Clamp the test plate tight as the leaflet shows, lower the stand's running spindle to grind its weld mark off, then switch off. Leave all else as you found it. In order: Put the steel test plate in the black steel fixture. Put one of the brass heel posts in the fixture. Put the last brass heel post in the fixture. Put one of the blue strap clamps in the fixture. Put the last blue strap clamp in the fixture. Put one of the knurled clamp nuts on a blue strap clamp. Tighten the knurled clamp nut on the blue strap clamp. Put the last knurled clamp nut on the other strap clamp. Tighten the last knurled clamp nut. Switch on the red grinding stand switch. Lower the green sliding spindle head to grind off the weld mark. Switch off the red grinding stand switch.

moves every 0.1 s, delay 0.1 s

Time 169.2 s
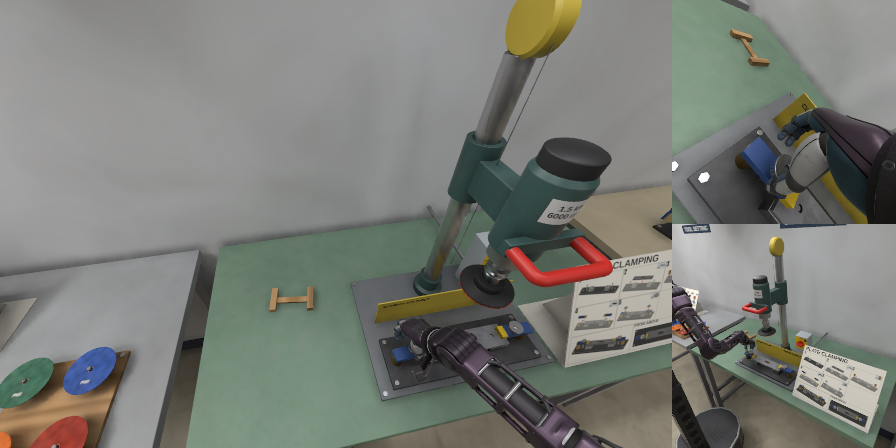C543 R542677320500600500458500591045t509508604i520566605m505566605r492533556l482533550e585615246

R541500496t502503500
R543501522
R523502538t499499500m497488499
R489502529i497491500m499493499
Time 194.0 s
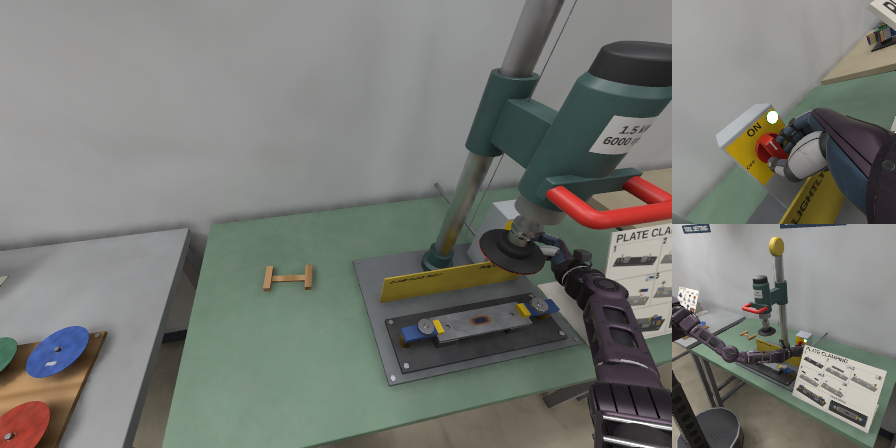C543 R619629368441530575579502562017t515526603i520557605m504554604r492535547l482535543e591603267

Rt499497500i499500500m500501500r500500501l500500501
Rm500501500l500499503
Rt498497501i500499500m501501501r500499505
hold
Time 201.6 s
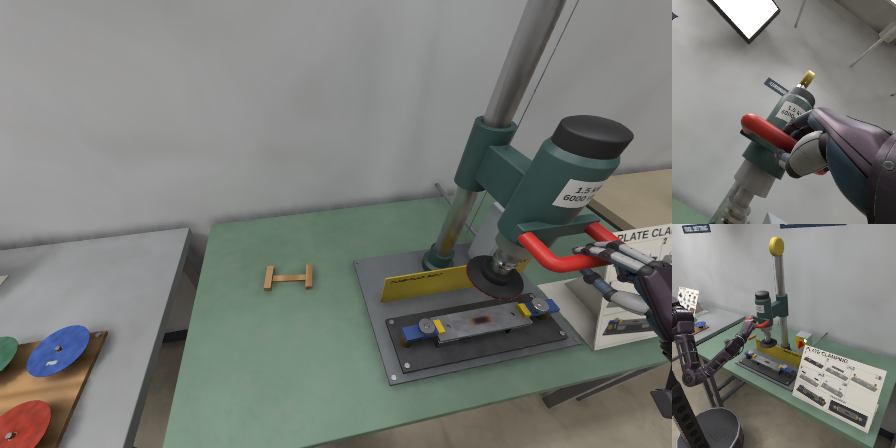C543 R589583311465542584492409542009t514539600i521563606m504558606r491536547l482535542e579619218

R499558501
R499549501
R499540501
R499530501
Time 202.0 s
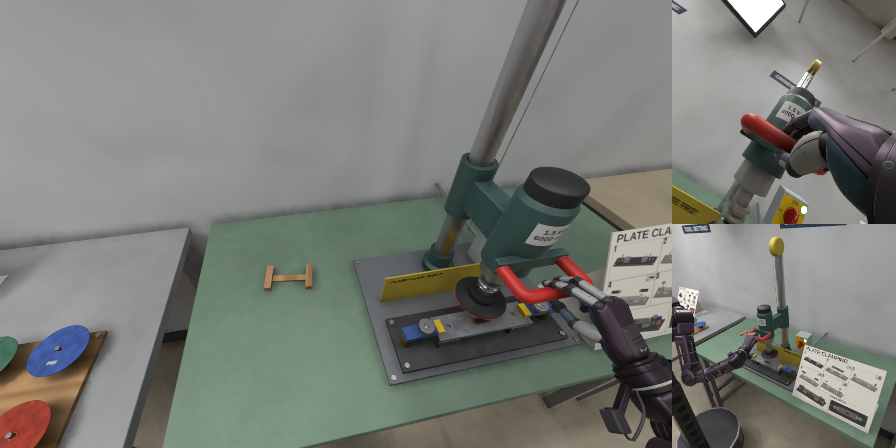C543 R589603311465542584492410542009t514539600i521562606m505558606r491536547l482535542e567625219

R499522500r500501500
R499515500i497478494
R499510500
hold
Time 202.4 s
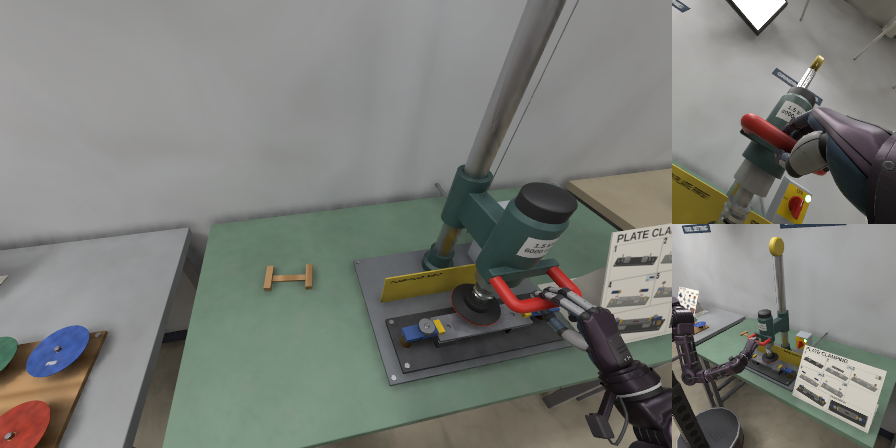C543 R589609311465542583492410543009t514538600i521562606m505557606r491536547l482535542e563627220

hold
hold
hold
hold
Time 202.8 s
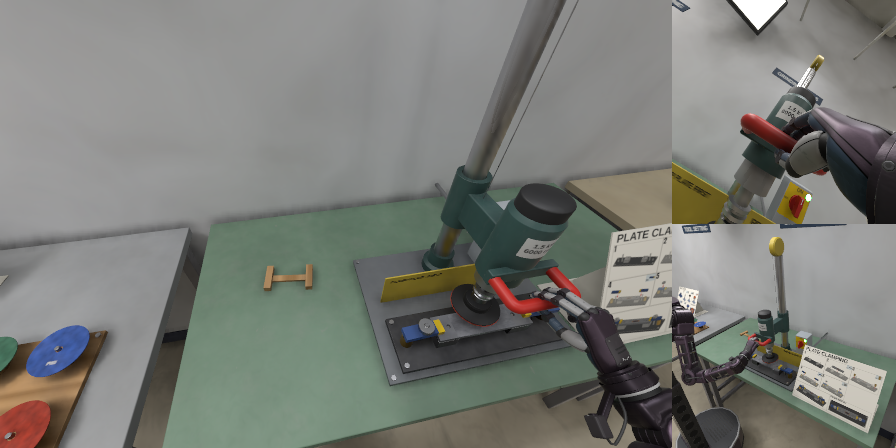C543 R588609311465543583492410543009t514538600i521562606m505557606r491536547l482535542e563627220

R499505500
R499508500
R499511500
R499511500
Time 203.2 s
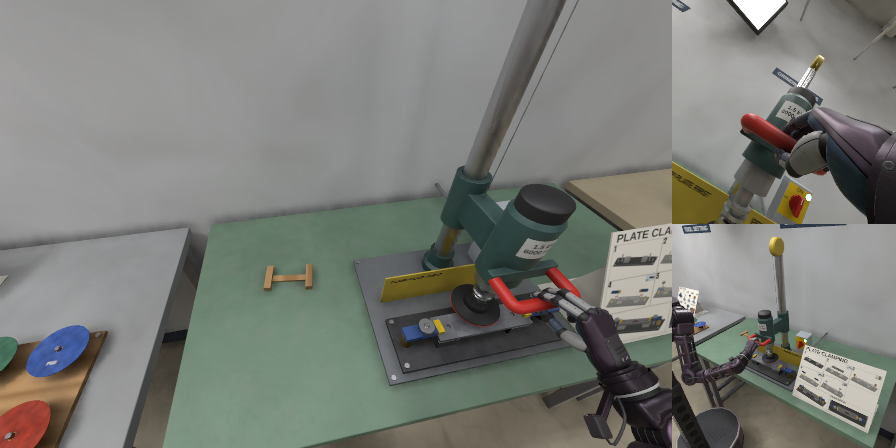C543 R589610311465543583492410543009t514539600i521562606m505557606r491536547l482535542e563627220

R499510500
R499508500
R499508500
R499508500
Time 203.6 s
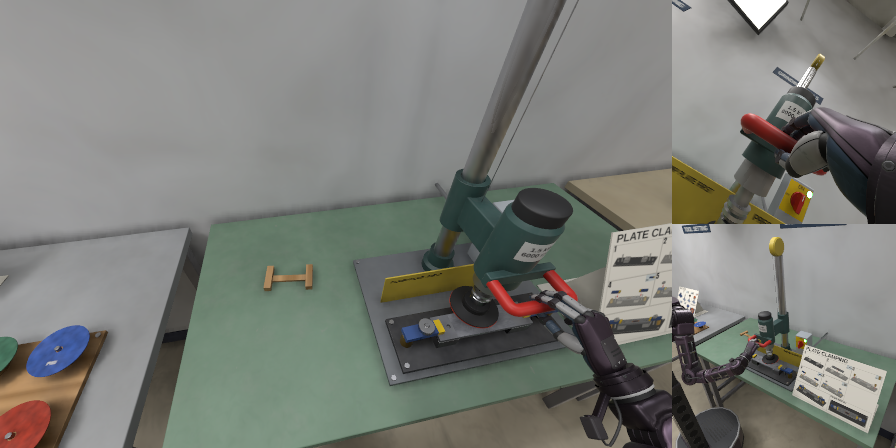C543 R589612311465543583492410543009t514538600i521562606m505557606r491536547l482535542e562627220

R499508500
R499507500
R499507500
R499508500
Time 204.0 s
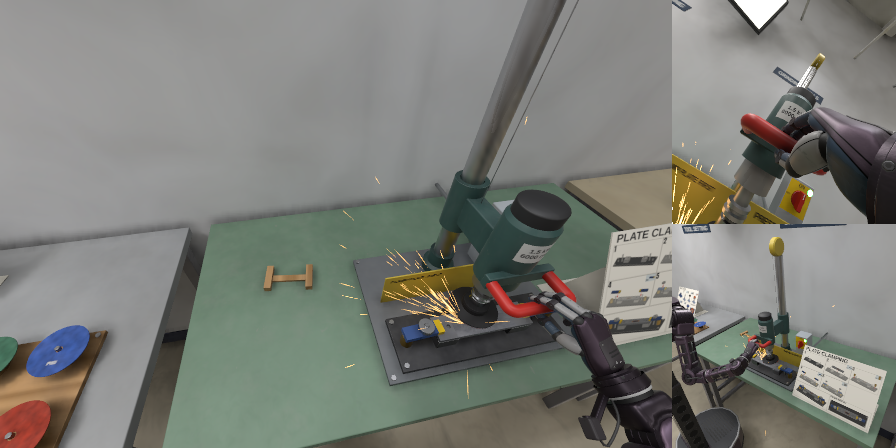C543 R589613311465543583492410543009t514538600i521562606m505557606r491536547l482535542e562627220

hold
R499509500
hold
hold
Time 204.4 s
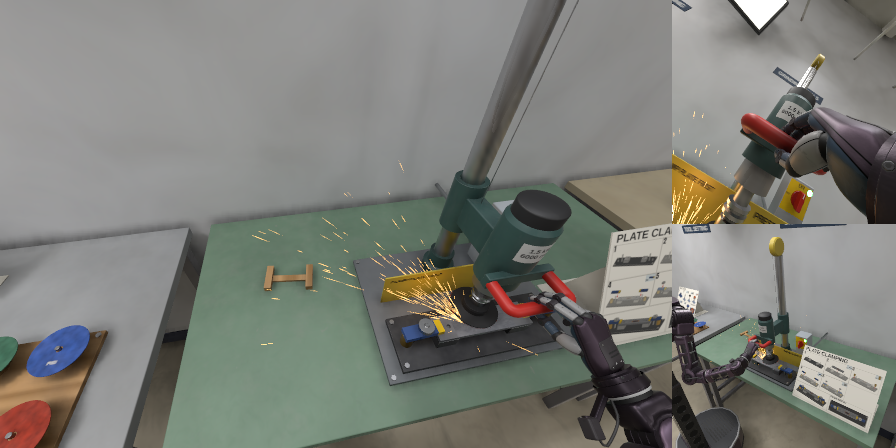C543 R589613311465542584492410542009t514539600i521563606m505558606r491536547l482535542e562627221

R499510500
hold
hold
hold
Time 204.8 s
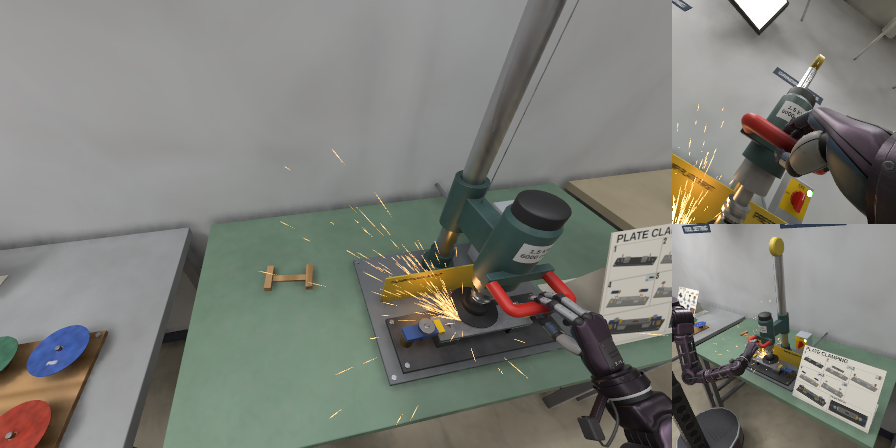C543 R589613311465542584492410542009t514539600i521563606m505558606r491536547l482535542e562627221

hold
hold
hold
hold
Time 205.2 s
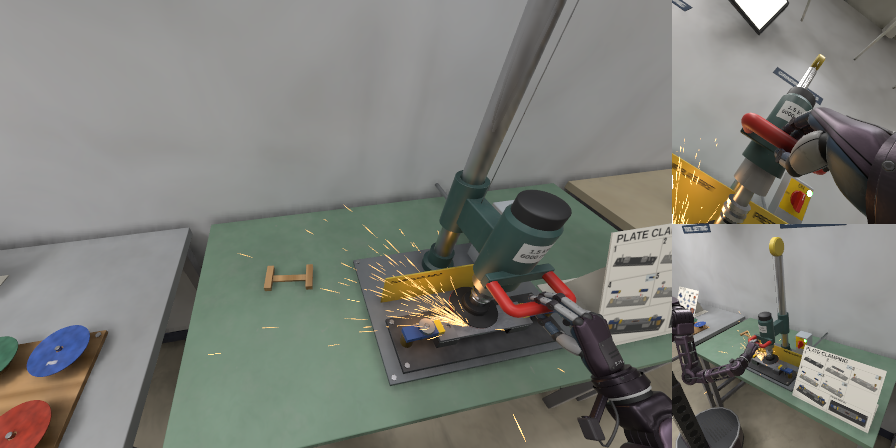C543 R589613311465542584492410542009t514539600i521563606m505558606r491536547l482535542e562627221

hold
hold
hold
hold
